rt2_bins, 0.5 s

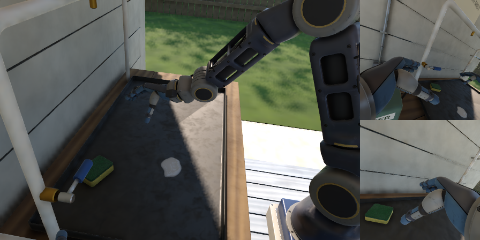R 713 -347 219, 56 28 -78, 72 -62 30, 81, tips 13 -10 103, 18 89 104, 3 90 105, -11 90 102. L 634 113 292, 4 -96 -28, -99 0 -15, 81, tips 13 10 103, 18 -89 104, 3 -89 105, -11 -90 102. Camera 522 280 635, 8 -82 -57, -99 -15 7

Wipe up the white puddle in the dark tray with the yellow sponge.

0 182 147 59 107 178 163 0 128 128 128 128 128 128 128 128 128 128 128 128 128 128 128 128 128 128 0 128 128 128 128 128 128 128 128 128 128 128 128
